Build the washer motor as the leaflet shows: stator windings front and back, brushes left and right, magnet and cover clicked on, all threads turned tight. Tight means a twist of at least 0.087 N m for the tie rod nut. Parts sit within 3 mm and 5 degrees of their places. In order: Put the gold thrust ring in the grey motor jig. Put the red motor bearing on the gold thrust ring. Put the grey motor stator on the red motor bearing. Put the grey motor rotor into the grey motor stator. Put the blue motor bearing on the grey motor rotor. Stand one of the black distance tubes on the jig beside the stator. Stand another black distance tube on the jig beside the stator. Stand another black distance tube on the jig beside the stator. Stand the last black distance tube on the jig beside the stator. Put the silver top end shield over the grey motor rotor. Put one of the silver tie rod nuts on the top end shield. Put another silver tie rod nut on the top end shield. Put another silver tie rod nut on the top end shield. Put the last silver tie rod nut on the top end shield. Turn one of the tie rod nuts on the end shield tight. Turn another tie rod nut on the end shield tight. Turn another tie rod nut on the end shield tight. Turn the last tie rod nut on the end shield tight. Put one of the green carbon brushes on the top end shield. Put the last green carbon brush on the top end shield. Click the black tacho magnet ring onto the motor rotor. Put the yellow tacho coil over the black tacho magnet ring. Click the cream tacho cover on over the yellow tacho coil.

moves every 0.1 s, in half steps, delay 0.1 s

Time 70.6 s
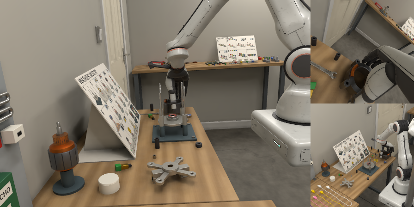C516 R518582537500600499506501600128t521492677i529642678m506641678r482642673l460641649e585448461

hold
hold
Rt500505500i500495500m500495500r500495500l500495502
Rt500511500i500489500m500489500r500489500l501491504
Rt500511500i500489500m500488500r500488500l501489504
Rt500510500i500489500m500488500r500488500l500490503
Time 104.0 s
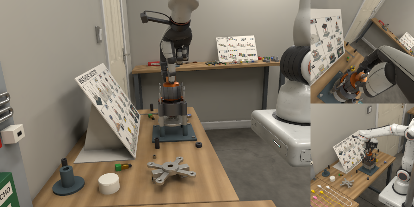C516 R510538468499600504489496599025t520542677i534587678m508591677r486561579l469559572e617440440

R502510501
R503512500
R503512500
R503516500
R503520500
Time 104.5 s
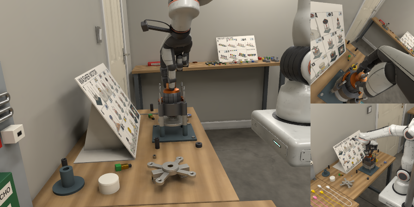C516 R510544468499600504489496599025t520542677i534587678m508591677r486561579l469559572e615440440

R503520500
R502516501
R500510500
R503504500
R503498500
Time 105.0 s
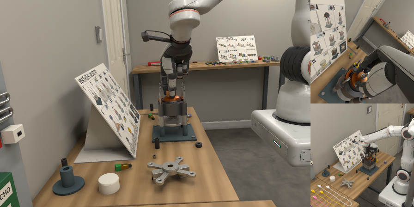C516 R510551468499600504489496599025t520542677i534587678m508591677r486561579l469559572e612440440

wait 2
R502500501t502526492i498487496m500486494
Rt501509498i499496499m500495498
Rt500499500i500501500m500501500
Rt500499500i500502500m500502500
Rt500499500i500502500m500502500
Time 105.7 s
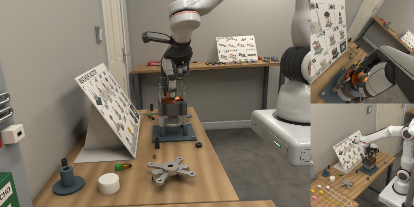C516 R510552468499600504489496599029t520540677i534588679m508592677r486561579l469559572e611440440

Rt500499500i500503500m500502500
Rt501496499i500507499m500505500r500499502l500499502
Rt501493499i499510499m500508500
Rt501495500m501505501r500497508l501497507
Rt501498500m501501500r500498506l501498505
Rl502497505
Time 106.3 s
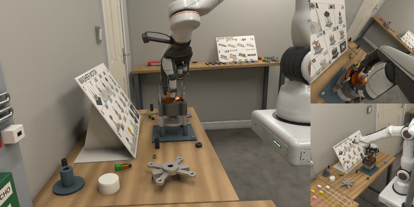C516 R510552468499600504490496599045t521533676i533598678m508600678r486559583l469557575e611440440

Rm500499500r500498505l501499506
Rt500501500
Rr500499504l500501504
Rr500500502
Rr500501502
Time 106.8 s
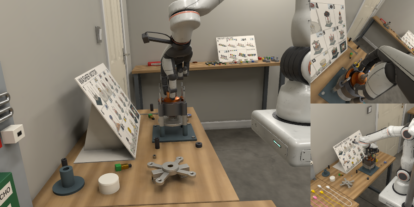C516 R511552468499600504490496599044t521534676i533599678m509599678r486556592l469555584e611440440

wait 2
R500496500
R500486500
R502470501
R502452501
R502440501
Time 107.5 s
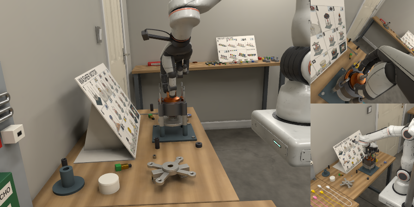C516 R510549468499600504489496599044t521534676i533599678m509599678r486557593l469556585e613440440

R502446501
R502460501
R500478500
hold
hold
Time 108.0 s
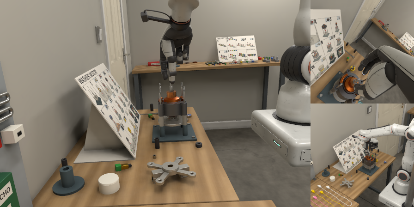C516 R511537468499600504489496599044t521534676i533599678m509599678r486557593l469556585e618440440

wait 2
Rt500495501i500507502m499495497
Rt500480503i497523504m498476481
Rt500463502i494533502m499467457
Rt500460498i493537497m501474445
Rt500471496i492525495m502489453
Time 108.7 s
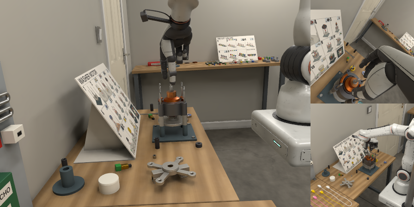C516 R510537468499600504489496599064t521513680i530623682m507574655r486557593l469556585e617440440

Ri494513496m501497478
Rm500498490
Rm500499495
R503500502t500502501i499497501
R508500513500504500500t500508501i499491501
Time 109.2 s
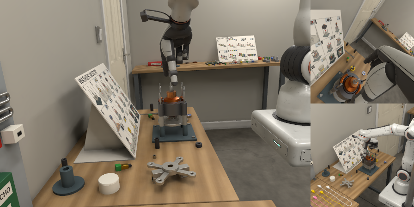C516 R510537468499600504489496599098t521484675i522646677m509561607r486557593l469556585e617440440

R514502528497508500500t500511502i499488501
R522506541497514500500t500513501i500491500
R529508549497516500500i500496498
R533512549499516502500i500494499
R537518545499516502500t500504498i500491499
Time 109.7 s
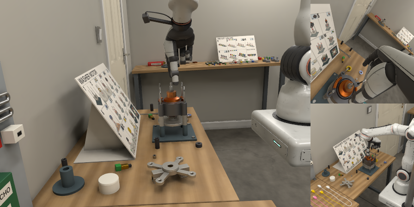C516 R515538476499600502498498600075t521500678i521631679m509562606r486557593l469556585e619440440

R539524534499516502500t500509500i500489500
R541528528500514500500t500511500i500488500
R542530524502512501500t500512500i500487494
R543532522502514501500t500510500i500488489
R542534524500514500500t500509499i502488481
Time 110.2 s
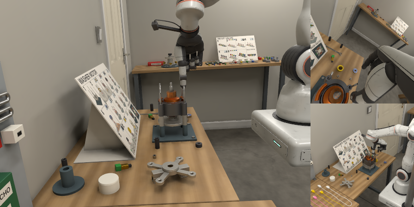C516 R525545485498600500512500599054t521512677i521613677m509562606r486557593l469556585e623440439

R538536526500514500500t500509493i502491485
R533538529500514500500t500510485i501497491
R528538533501516498500t501508484i501499497
R519540534501518498500
R513540537501518498500t501504492i500499500
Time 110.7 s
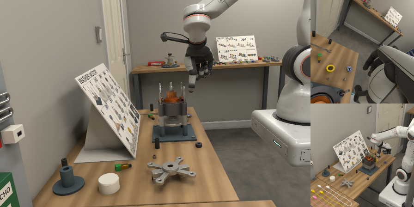C516 R535556493497600500526501597032t522528663i523600656m509562606r486557593l469556585e621440439

R506542539501518498500t501504495
R500542537501520498500t500501502i500499500
R495546536501520498500t500504501i501494498m500500497r500501498l501500498
R493546537500520500500t500499500i500499500m500501500r500500501l501500500
R492544534500520500500t500503497i500497500m500500498r500500499l501500499
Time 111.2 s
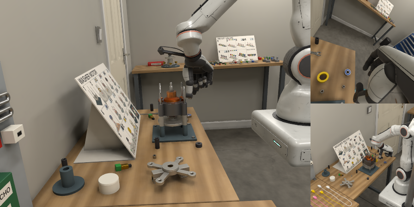C516 R536568503499600500543501590026t523532658i524598656m509562605r486557593l470556584e605441444

R491546533501520498500t501500497i500503501m500500501r500500501l500500501
R489546532501518498500i500502500m500500501
R492544531500518500500
R495538524500514500500
R496530515500508500500
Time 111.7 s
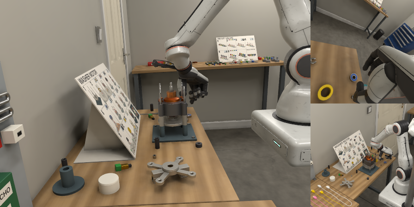C516 R533581512500600499559501581025t524534654i524599656m509562605r486557593l470556585e588445452

R500516507502504501500
hold
hold
hold
R500498500
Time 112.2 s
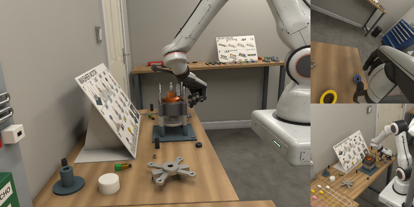C516 R533585514500600500562501578025t524534654i524599656m509562605r486557593l470556585e584447455

hold
R500506500
R501522498
R501530498
R501532498
R501526498500502500500
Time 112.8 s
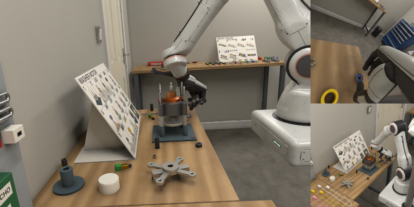C516 R533589514500600500562500578025t524534654i524599656m509562605r486557593l470556585e581449456

R503518500
R500510500500500500500
hold
hold
hold
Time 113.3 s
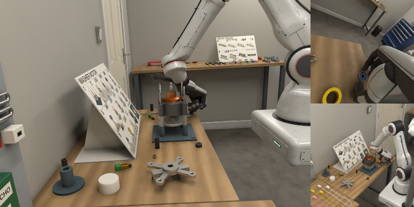C516 R533594514500600500563500578025t524534654i524599656m509562605r486557593l470556585e577451457

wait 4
R501498498t500506500i500496500
hold
Ri500496500
Rt500502500i500496500
Ri500496500
Rt501502500i501496500
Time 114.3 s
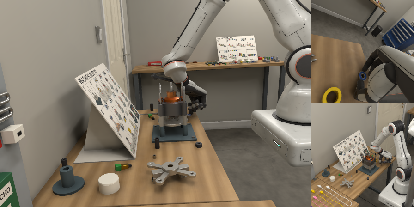C516 R533594514500600500563500578017t524540654i524594656m509562605r486557593l470556585e578451457

Rt501502500i501495500
Rt500503500
Rt500499500i499500500
Rt500501499i500498499m500500498r500500499l501500499
Rt500504498i500496498m500499495r500500496l501500496
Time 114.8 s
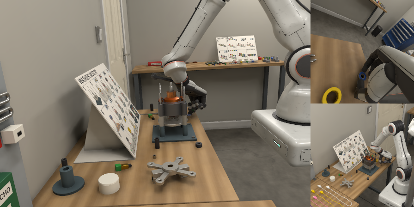C516 R533594514500600500563500578014t524541655i525590657m509562605r486557593l470556585e578451457

Ri501495498
Rt501506498i501494498m500500495r500500496l501501496
Rm500500495r500500496l501501496
Rt501506499r500500496
Rm500500496r500501496l500501497
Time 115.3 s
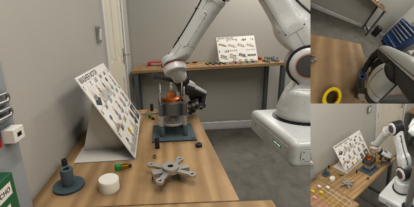C516 R533594514500600500563500578012t524542654i525589656m509561598r486557588l470557579e578451457

Rm500500496r500501496l500501497
R503494500m500500496r499501496l500501497
R503480500m500501496r499501496l500501497
R502462494500498500500
R506444482500496500500t500507498i501494498m500502498r500502498l500501498
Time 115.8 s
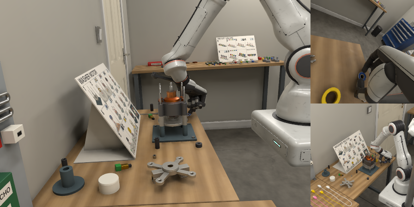C516 R533592514500600500563500578011t525542655i525589656m509562591r486558582l470558574e579450457

R512430467500494500500t500505498i501496499
R517418450502490501500i501495499r500502499
R520414440500488503500t501506498i501495498r499502499
R520412435499488502500i501494498
R516416435500488500500
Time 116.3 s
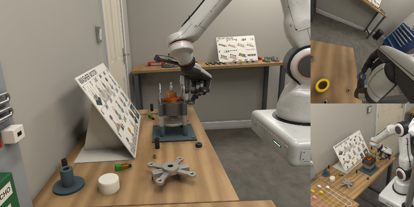C516 R536572504498600501557500582012t524542655i525589657m509564589r486560579l469559572e598442446

R507414433500488500500
R492418434498490499500t500507497
R473422435497490498500
R451428439498490496500
R434440444498492496500
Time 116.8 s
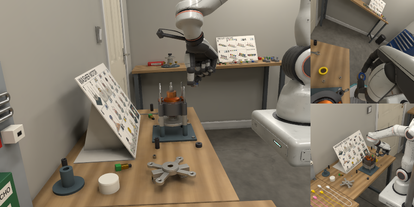C516 R536549486498600501548500588012t524542655i525588657m509564589r485561579l469559572e618440440

R420458443498492496500
R413478443498492496500
R423498453500494497500
R442510467498496499500
R469512482
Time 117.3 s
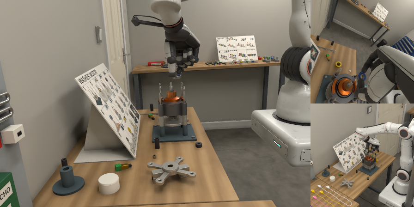C516 R516540470502600502541497591012t524542655i525588657m509564589r485561579l469559572e604441440

R488506493499498502500
hold
Rt501506498i500495498
Rt501504498i500497498
Rt501503499i500498499m500500502r500499502l501499502
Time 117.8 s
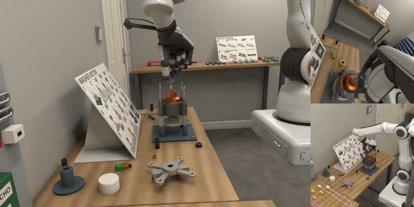C516 R512541468502600502540498592012t524542655i525588657m509564589r485561579l469559572e599441439

Rm500499503r500499503l501499503
R500500503m500499504r500499504l501499503
Rl501499502
hold
hold
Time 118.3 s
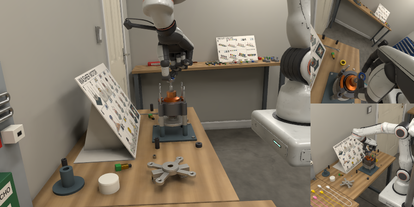C516 R512542468502600502540498592012t525542655i525589657m509563594r486560584l469558576e599441439

R502498501493500502500
R503498502486500505500
R505500504482500507500t500504498m500500501
R505502504481500509500i500497499
R503510502487500508500m500500499r500500499
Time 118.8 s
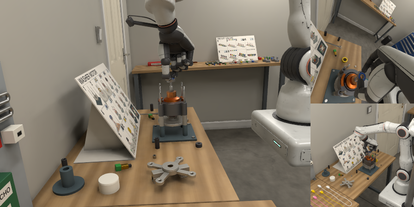C516 R512542468498600491540509591012t525542655i525589657m509563594r486559584l469558576e602441440

R502518501492500504500t501505498i501496498m500501498l500501499
R502518501t500503499i500497499
R502516501
R503514500l501500500
R503514500m500499501l501499501
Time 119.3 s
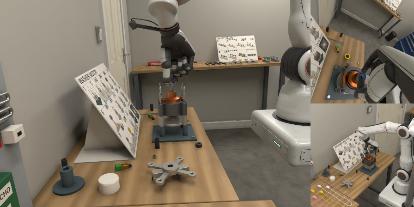C516 R512546468495599486540515591012t524542655i525589657m509564593r486559583l469558575e603441441

R502514501m500499502r500500501
R500512500
R500506500
hold
hold
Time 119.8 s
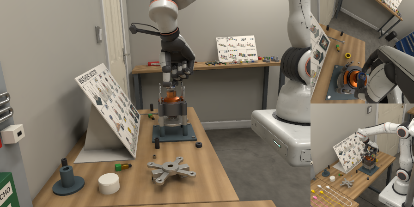C516 R512549468495599486540515591012t524542655i525589657m509563594r486559584l469557576e602441441

R502500501i500498499
Rt500501500i500499500
Rt500499500i500501500
Rt500498500
Rt500498500i500502500
Rt500497500i500503500
Rt499495500i499507500m500500502r500499502l500499502
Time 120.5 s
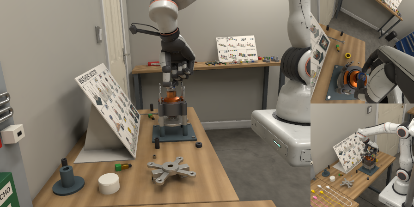C516 R512550468495599486540515591014t524541655i525590657m509563594r486559584l469557576e602441441

Rt500496500m500499506r500498504l500499505
Rm500499508r500497505l501499506
Rm500500507r500498505l501499505
Rm500500504r500500503l501500502
Rt500501500m500500503r500500503l500500502
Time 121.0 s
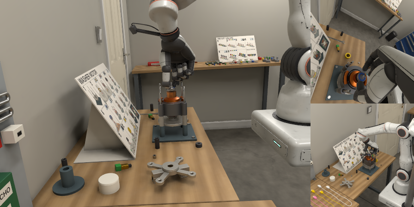C516 R512550468495599486540515591022t524536655i524597657m509562603r486556589l470556582e602441441

Rr500500503
Rr500500503
hold
hold
R500496500
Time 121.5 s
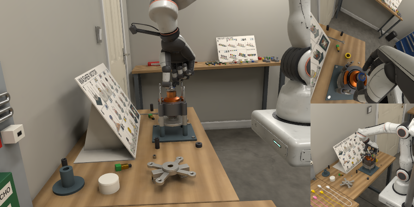C516 R512550468495599486540515591021t524537655i524597657m509561605r486557594l469556584e602441441

R502482501
R502468501
R502460501
R503462500
R502474501
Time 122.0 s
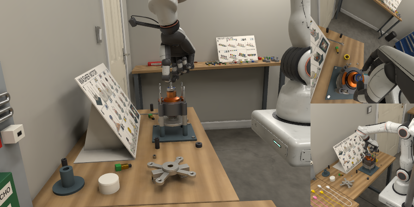C516 R512543468495599486540515591021t524537655i524597657m509561605r486557594l469556584e604441440

R500490500
hold
hold
R508492486504506501500t500503500i500497500
R512488467509514502500t500505500i501494500
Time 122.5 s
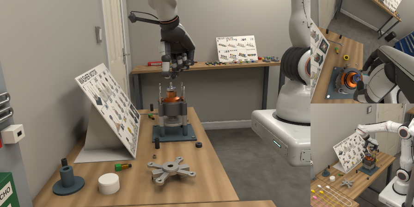C516 R512540468495599486540514590021t524537655i524597657m509561605r486557594l469556584e605440440

R502498440512522504500t500502499i501497499r500501500
R486516422513526502500t500507497i501492497m500500497r500501497l501500498
R468538419513526500500t500501500i500499500m500501500r500501500l501500500
R456556425512526501500t500502499i500495499m500500499r500500499l501500500
R455572439509524502500t500498501i499502501m500500502r500500502l500500502
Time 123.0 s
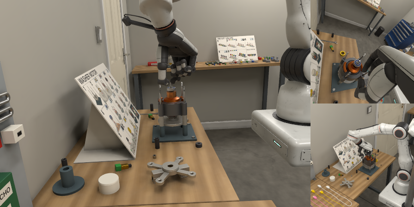C516 R508545450492600501559504581011t524543654i525590656m509562604r486557593l470556583e597442437

R459580447508522503500
R467588453506522505500
R475590459505522506500i500501500
R480594473504522505500
R485588486502518504500
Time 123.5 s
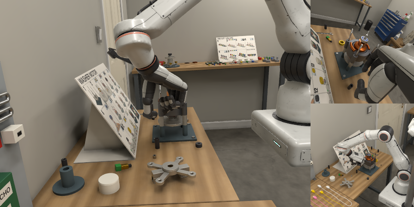C516 R499568438491599512575499566014t524542654i524592656m509561605r486557594l470556585e572453428

R490572497499512504500
R495550504499506504500
R498522506
R500506503
hold
